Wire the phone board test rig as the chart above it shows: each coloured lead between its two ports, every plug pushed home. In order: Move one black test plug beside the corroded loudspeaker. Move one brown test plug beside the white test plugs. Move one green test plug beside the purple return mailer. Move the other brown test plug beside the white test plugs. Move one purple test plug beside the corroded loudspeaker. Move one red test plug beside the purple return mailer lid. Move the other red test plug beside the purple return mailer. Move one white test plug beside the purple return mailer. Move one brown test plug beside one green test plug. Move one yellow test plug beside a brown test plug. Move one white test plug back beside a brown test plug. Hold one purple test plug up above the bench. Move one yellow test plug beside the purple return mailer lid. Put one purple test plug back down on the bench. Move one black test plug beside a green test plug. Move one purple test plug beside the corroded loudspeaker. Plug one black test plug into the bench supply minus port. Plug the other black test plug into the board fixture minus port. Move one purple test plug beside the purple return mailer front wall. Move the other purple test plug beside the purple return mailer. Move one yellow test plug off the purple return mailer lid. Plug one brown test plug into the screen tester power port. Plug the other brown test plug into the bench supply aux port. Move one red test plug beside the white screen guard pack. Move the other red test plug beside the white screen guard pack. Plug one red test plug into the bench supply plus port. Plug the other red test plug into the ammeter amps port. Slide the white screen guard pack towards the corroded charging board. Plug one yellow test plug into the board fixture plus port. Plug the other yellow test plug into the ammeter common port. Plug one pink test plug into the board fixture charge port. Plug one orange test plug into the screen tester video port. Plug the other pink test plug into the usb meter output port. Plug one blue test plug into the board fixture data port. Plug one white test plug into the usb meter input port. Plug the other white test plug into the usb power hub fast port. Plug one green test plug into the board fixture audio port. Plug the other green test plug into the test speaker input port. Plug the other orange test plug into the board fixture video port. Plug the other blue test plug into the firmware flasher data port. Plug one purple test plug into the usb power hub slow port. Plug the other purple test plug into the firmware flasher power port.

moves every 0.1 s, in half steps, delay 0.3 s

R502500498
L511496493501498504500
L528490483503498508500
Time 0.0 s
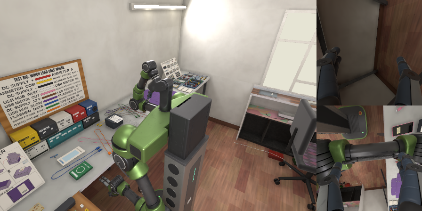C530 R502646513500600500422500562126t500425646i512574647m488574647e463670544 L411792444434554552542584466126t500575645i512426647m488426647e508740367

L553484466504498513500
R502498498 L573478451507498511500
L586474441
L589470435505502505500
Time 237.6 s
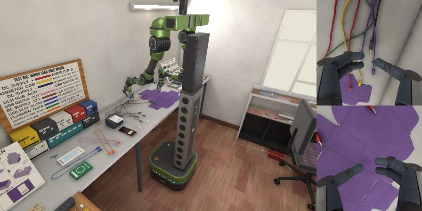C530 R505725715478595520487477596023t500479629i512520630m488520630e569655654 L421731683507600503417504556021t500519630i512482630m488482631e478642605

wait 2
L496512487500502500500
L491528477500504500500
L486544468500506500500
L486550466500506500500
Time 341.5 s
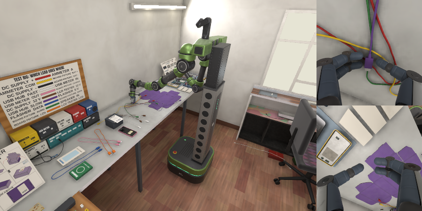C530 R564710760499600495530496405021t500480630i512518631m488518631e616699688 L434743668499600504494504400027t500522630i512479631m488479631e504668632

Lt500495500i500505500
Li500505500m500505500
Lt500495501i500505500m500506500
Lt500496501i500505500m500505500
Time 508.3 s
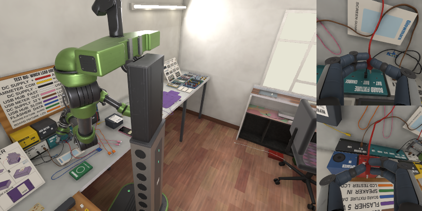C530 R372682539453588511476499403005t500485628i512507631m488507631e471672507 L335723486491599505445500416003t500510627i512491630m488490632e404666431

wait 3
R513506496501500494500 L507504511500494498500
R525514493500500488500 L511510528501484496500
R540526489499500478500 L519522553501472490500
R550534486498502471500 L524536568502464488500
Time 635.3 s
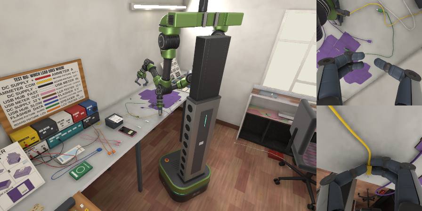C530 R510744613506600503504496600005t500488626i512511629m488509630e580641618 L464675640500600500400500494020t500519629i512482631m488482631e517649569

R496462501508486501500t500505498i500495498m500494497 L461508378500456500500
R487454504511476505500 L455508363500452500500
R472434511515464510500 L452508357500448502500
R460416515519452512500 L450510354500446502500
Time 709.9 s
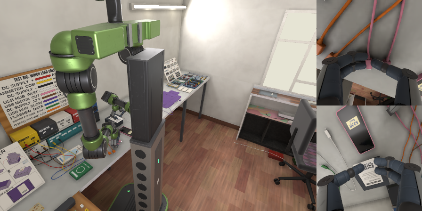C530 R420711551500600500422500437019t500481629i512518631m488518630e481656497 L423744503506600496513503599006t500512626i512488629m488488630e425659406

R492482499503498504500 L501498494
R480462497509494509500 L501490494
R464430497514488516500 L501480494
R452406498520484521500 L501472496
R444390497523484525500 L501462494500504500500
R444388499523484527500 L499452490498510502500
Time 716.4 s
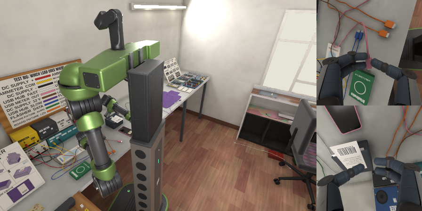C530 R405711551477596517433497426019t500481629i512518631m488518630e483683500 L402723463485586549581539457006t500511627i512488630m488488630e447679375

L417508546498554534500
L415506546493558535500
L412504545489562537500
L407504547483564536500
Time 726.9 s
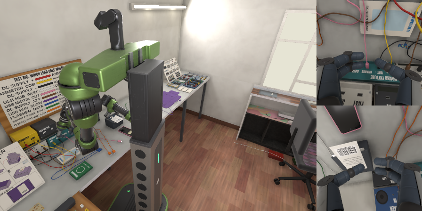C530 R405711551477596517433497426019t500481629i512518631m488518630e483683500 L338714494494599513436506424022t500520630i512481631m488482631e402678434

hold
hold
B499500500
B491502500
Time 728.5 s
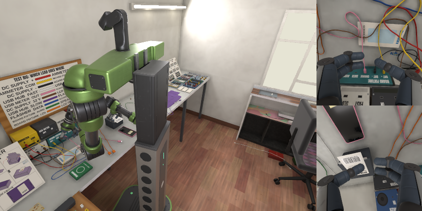C530 R412712546477596517433497426019t500481629i512518631m488518630e491683495 L347712486490599511436502423021t500520629i512481631m488482631e413680426

hold
hold
hold
hold
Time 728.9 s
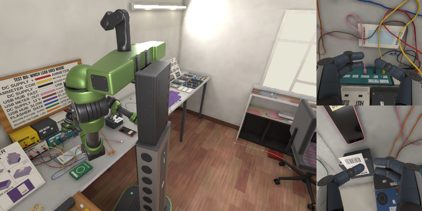C530 R413712545476596518433497426019t500481629i512518631m488518630e492683495 L348711485490599511436502423021t500520629i512481631m488482631e414680426

R503500490501510506500t500495500i500505500m500505500
R504504482500520514500
R508508473497530520500
R513510465495534524500t500498500
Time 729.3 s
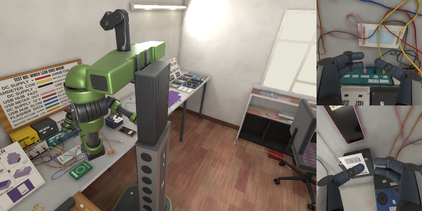C530 R413711545476595518433497426019t500481629i512518631m488518630e492683495 L348711485490599511436502423021t500520629i512481631m488482631e414680426

R519512464495536526500
R525514463494540529500
R525514463490546531500
R525514459485550534500
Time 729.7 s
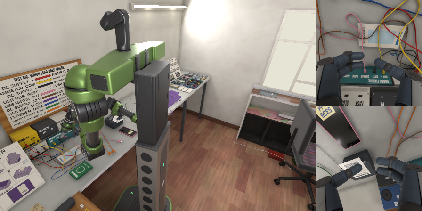C530 R414713541469593521423488438029t500476629i512522631m488523630e496682494 L348712485490599511436502423021t500520629i512481631m488482631e414680426

R522514456481556536500
R520514454477562535500
R517514450473568535500
R513516445470572532500
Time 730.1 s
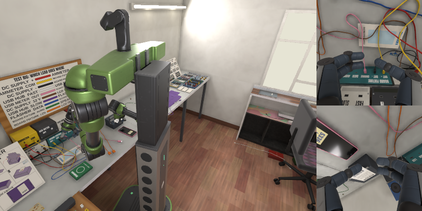C530 R417715536459588525413471460029t500476629i512523631m488523630e505679493 L348711485490599511436502423021t500520629i512481631m488482631e414680426

R510516441466576528500
R506514436463578523500
R506512434460580517500
R507510430458580511500
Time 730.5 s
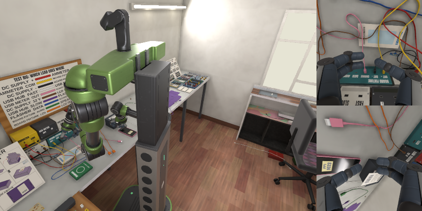C530 R419718528453583530413451500029t500476629i512523631m488523630e513675493 L348711485490599511436502423021t500520629i512481631m488482631e414680426

R507508430457580505500
R507506430458578499500
R504506434459576491500
R502506438460574485500
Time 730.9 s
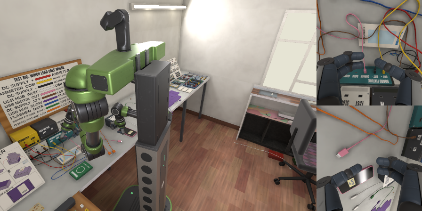C530 R420720517459585532429448547029t500476629i512523631m488523630e515674496 L348711485490599511436502423021t500520629i512481631m488482631e414680426

R497506445462570481500
R496506449467566478500
R498506455471562474500
R501506460473558472500
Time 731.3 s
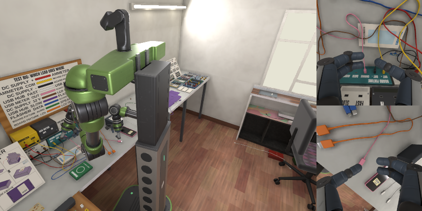C530 R421721507476594526455466582029t500476629i512523631m488523630e512676498 L348711485490599511436502423021t500520629i512481631m488482631e414680426

R503506464477556475500
R503508464482556480500
R503508462486558484500
R503510458489560489500
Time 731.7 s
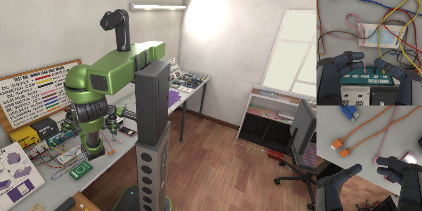C530 R421723499497599515484485597029t500476629i512523631m488523630e505679498 L348711485490599511436502423021t500520629i512481631m488482631e414680426

R504510456493564495500
R506510454494566499500
R508510455496566503500
R508510457495566505500
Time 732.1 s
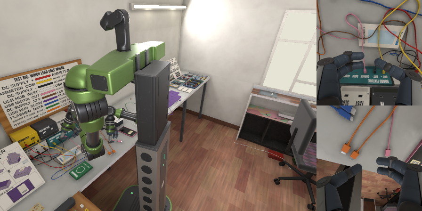C530 R422724493510599506515493599029t500476629i512523631m488523630e504680499 L348711485490599511436502423021t500520629i512481631m488482631e414680426

R509514461497564506500
R509518465499560506500
R508524467501550504500
R506526471501538504500
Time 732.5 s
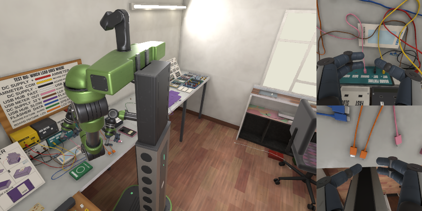C530 R423726486510599500550495586029t500476629i512523631m488523630e511677503 L348711485490599511436502423021t500520629i512481631m488482631e414680426

R507520479
R504512486
R503504492500504502500
hold
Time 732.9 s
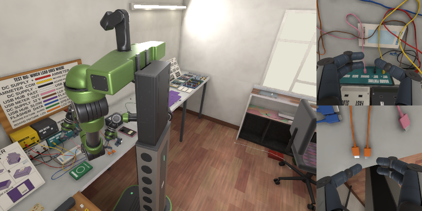C530 R424730481508600498572495569029t500476629i512523631m488523630e516674511 L348711485490599511436502423021t500520629i512481631m488482631e414680426

hold
hold
hold
R497512510500506500500
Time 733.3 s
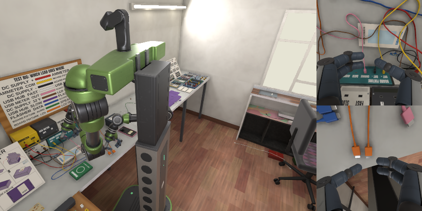C530 R424731480507600497574496567029t500476629i512523631m488523630e516673514 L348711485490599511436502423021t500520629i512481631m488482631e414680426

R493528519500510500500
R488544527500514500500
R489552525502514500500
R492550517
R497544510502506500500
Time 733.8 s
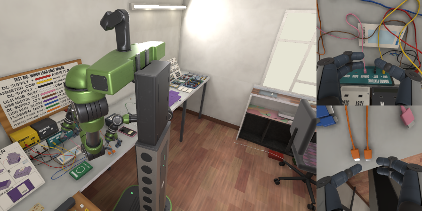C530 R423734482507600497576496565029t500476629i512523631m488523630e517673512 L348712485490599511436502423021t500520629i512481631m488482631e414680426

R499536504
R502528500
R502522498t500497502
Rt500494504
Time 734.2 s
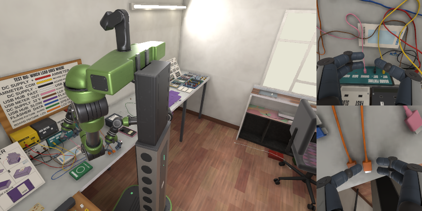C530 R421741485507600497580496560028t500478628i512523631m488523630e516674509 L348711485490599511436502423021t500520629i512481631m488482631e414680426

Rt500492505
Rt500491506
Rt500491505i500501501
R500510498500500498500t500490505
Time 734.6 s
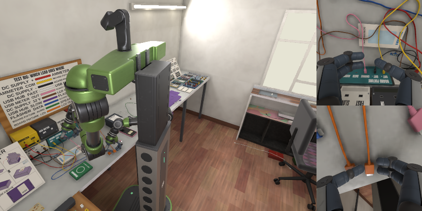C530 R422743485506600497580497560025t500481627i512522629m488523630e517673508 L348711485490599511436502423021t500520629i512481631m488482631e414680426

Rt500489506i500501502
Rt500488506
Rt500487507i500502502
Rt500499504i500496501m500495500
Rt500501503
Rt500502502
Rt500502502i500495500m500495500
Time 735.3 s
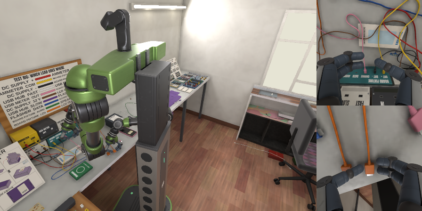C530 R422743485506600497580497560025t500480627i512522630m488523630e517674508 L348711485490599511436502423021t500520629i512481631m488482631e414680426

Rt500502502
Rt500497502i500496500m500500501
Ri500496501m500501500
Ri500496501
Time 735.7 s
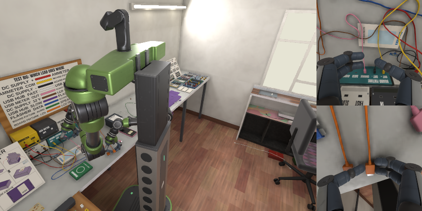C530 R421743485506600497580497560017t500483627i512518630m488518630e516674509 L348711485490599511436502423021t500520629i512481631m488482631e414680426

Ri500496501
Rt500497503i500496501
Ri500496501
Ri500496501
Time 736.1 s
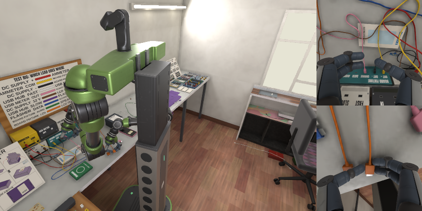C530 R421743485506600497580497560016t500483627i512514630m488518631e516674509 L348711485490599511436502423021t500520629i512481631m488482631e414680426

Rt500499502i500500501m500499499
Rt500502500i500498499m500496498
Rt500505499i500496498m500494498
Rt500506498m500494498
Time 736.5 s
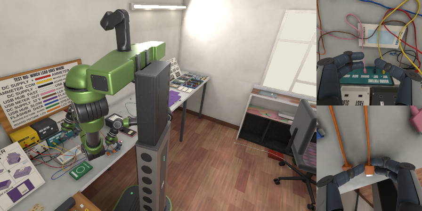C530 R421743485506600497580497560015t500482627i512510630m488518631e516674509 L348711485490599511436502423021t500520629i512481631m488482631e414680426

hold
Ri500496498
hold
hold
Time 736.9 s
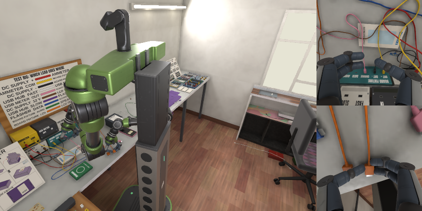C530 R421743485506600497580497560012t500484626i512510629m488516629e516674509 L348711485490599511436502423021t500520629i512481631m488482631e414680426

R506500501
R506492501
R504484501
R502478498
R502470498500500498500
R502464496502500496500
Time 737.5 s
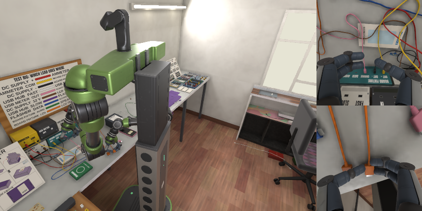C530 R421743485507600497580496560011t500484626i512510629m488516630e516674509 L348712485490599511436502423021t500520629i512481631m488482631e414680426

R500444498503500492500
R498426498505500489500
R498408498506500485500
R500404498507500481500
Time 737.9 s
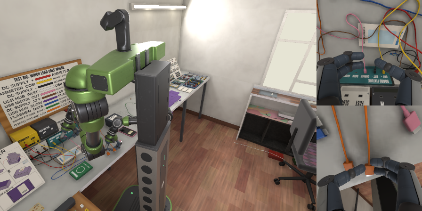C530 R422739485508600497580495560011t500484627i512510629m488516630e516674509 L348711485490599511436502423021t500520629i512481631m488482631e414680426

R500414498506500483500
R500434498506500487500
R500458500505498493500
R499478504504496499500
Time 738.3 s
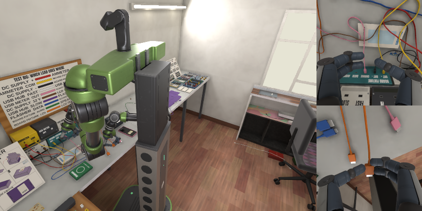C530 R421726485515599500579488560011t500484627i512510629m488516630e512676509 L348711485490599511436502423021t500520629i512481631m488482631e414680426

R498488512506494503500
R498494518509490505500
R499498526513484506500
R500502534517480506500
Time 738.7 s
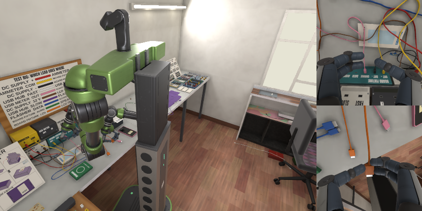C530 R421717485520598503578482560011t500484627i512510629m488516630e507678509 L348711485490599511436502423021t500520629i512481631m488482631e414680426

R499506542519476507500
R498506548523472507500
R497506556527466508500
R494504562531462508500
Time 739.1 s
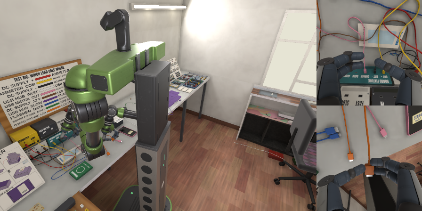C530 R421717489517598510574481564011t500484627i512510629m488516630e508678508 L348711485490599511436502423021t500520629i512481631m488482631e414680426

R492500565533456508500
R487496567535452509500
R481492568537448507500
R477488570539444507500
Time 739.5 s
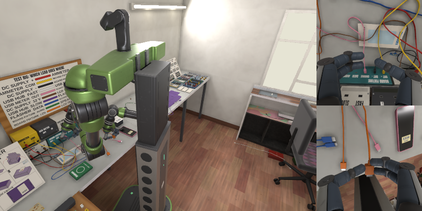C530 R420718499510596526563474573011t500484627i512510629m488516630e510677507 L348711485490599511436502423021t500520629i512481631m488482631e414680426

R471484569542440505500
R465478566544438504500
R458474561546434502500
R454468559546432502500
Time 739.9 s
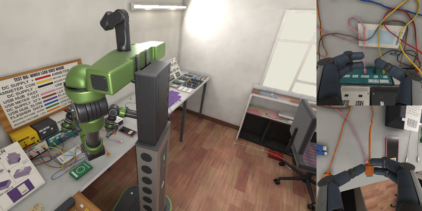C530 R417717511495589546542460582011t500484627i512510629m488516630e511676505 L348711485490599511436502423021t500520629i512481631m488482631e414680426

R449464552546428500500
R444460547547426498500
R440456541547426494500
R437454538547426492500
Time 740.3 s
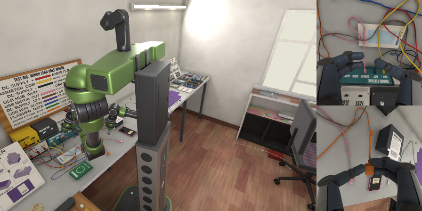C530 R410713522474575560513441580011t500484627i512510629m488516630e511676503 L348711485490599511436502423021t500520629i512481631m488482631e414680426

R435452532550424490500
R434452528550424486500
R434452524550426484500
R437450522549428482500
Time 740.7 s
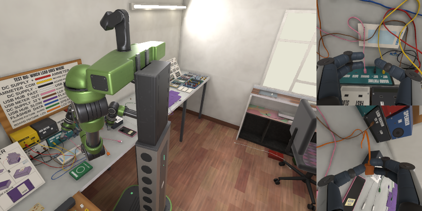C530 R400706529450560562482422561011t500484627i512510629m488516630e509678500 L348711485490599511436502423021t500520629i512481631m488482631e414680426

R439450520547430480500
R441450521547430478500
R447462523546432474500
R450480526545436467500
